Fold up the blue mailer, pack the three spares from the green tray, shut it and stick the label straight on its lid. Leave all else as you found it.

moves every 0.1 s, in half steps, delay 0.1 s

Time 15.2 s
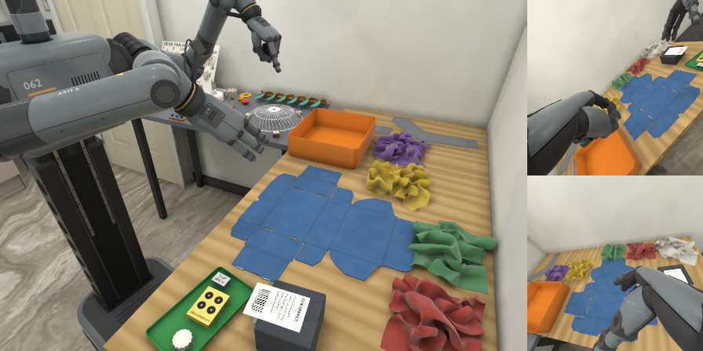C534 R485576416519558579576542451096t517487622i529606623m506607625r482607621e379548349 L501568507500600499423501564000t535423595i529393623m506460565r487462559e429580560

R496482550611534503500e464596492
R495472521618540508500e455602497
R494466489625544516500e447604504
R493468458632546524500e440604512
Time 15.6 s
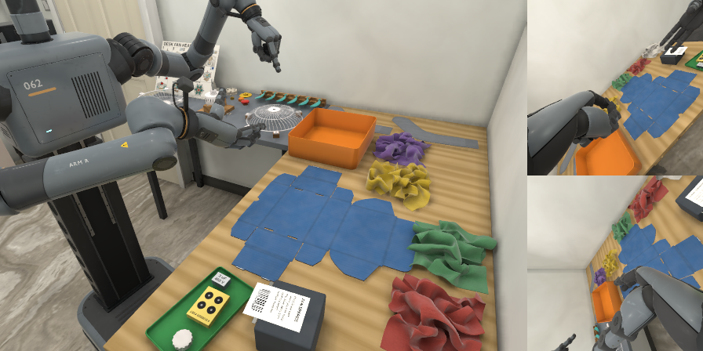C534 R485569424543484589564575483096t517487622i529606623m506607625r482607621e371569347 L501568507500600499423501564000t535423595i529393623m506460565r487462559e429580560

R487478430636546528500e433602519
R478492405643546532500
R468510387644542535500
R457528380646538534500
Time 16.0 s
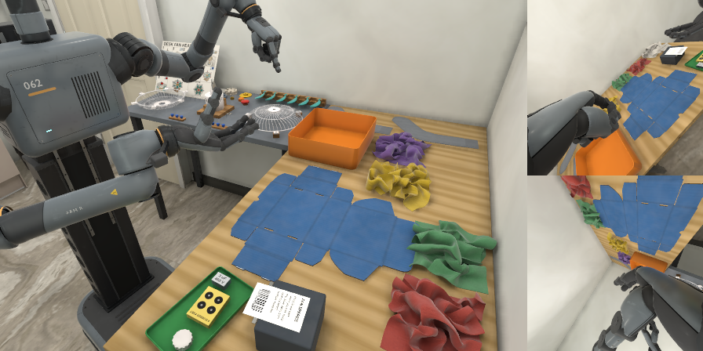C534 R483563405574436521551573546096t517487622i529606623m506607625r482607621e358589350 L501568507500600499423501564000t535423595i529393623m506460565r487462559e429580560

R445546382644536531500e415576544
R433564391641536528500e412566548
R425578400637536526500e413558554
R417588415631538522500e415550558
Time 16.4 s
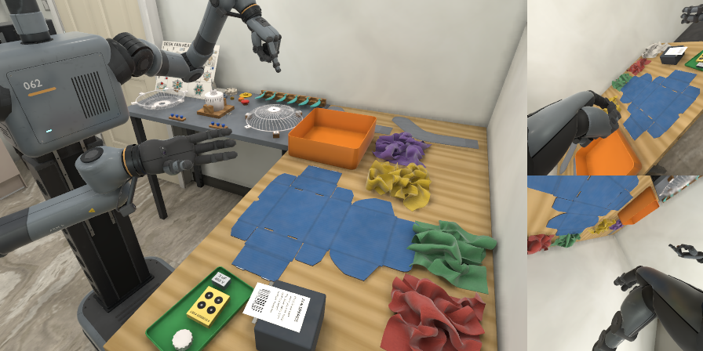C534 R471576378581476446558511581096t517487622i529606623m506607625r482607621e339605359 L501568507500600499423501564000t535423595i529393623m506460565r487462559e429580560

R412592434621538518500e418538558
R410592451613538516500e421530557
R409588467606540515500e428522555
R410580481596540514500e434514554
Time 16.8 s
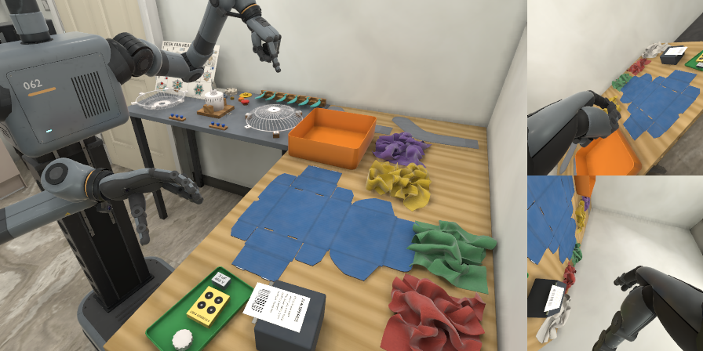C534 R451599364562545435578459547096t517487622i529606623m506607625r482607621e321613370 L500568507500600499423501564000t535423595i529393623m506460565r487462559e429580560

R416570491585538510500e438508550
R422560499574534510500e445504546
R429550507565532510500e453500539
R437542509553528510500e462498534
